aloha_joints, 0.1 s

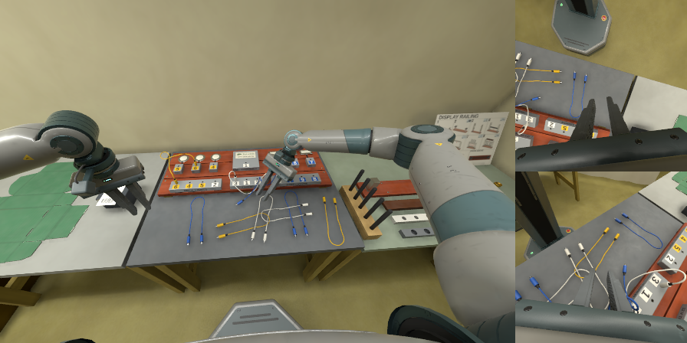R joints 81 33 -102 91 -61 61 -84, 550 -57 100, -33 49 -81, 79 61 5, 26. L joints 86 66 -80 134 -87 96 -88, 434 322 240, 0 0 -100, -41 91 0, 26. Torso joints 761. Base. Camera 135 -5 686, 68 -5 -73, -8 -100 0
[1.493, 1.155, -1.392, 2.337, -1.524, 1.667, -1.539, 0.20, 1.421, 0.575, -1.786, 1.585, -1.058, 1.066, -1.464, 0.21, 0.761, 0.000, 0.000, 0.000]

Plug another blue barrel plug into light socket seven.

[1.495, 1.160, -1.391, 2.339, -1.520, 1.672, -1.530, 0.20, 1.316, 0.429, -1.732, 1.362, -0.978, 1.069, -1.513, 0.21, 0.761, 0.000, 0.000, 0.000]
